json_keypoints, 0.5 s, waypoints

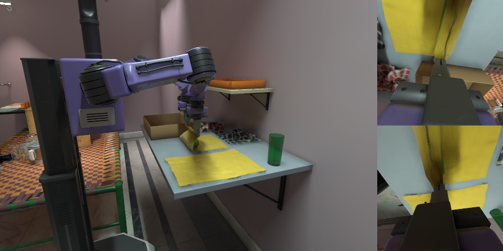R 479 0 901, 0 0 -100, 100 -5 0, 2. L 492 169 904, -1 0 -100, -100 5 1, 2. Base. Camera 83 -882 1191, 36 90 -26, 93 -37 -1
{"right": {"points": [479.0, -0.8, 1020.6, 467.6, 0.3, 900.7, 489.6, -0.8, 900.6]}, "left": {"points": [493.3, 169.0, 1023.8, 481.3, 169.4, 903.9, 503.4, 168.2, 903.7]}, "base": [0.0, 0.0, 0.000]}

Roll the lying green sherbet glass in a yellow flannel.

{"right": {"points": [497.9, -2.5, 986.2, 488.1, -1.4, 866.2, 508.1, -2.4, 866.2]}, "left": {"points": [510.3, 167.7, 985.5, 498.0, 168.1, 865.5, 522.0, 166.8, 865.4]}, "base": [-0.2, 0.0, 0.000]}
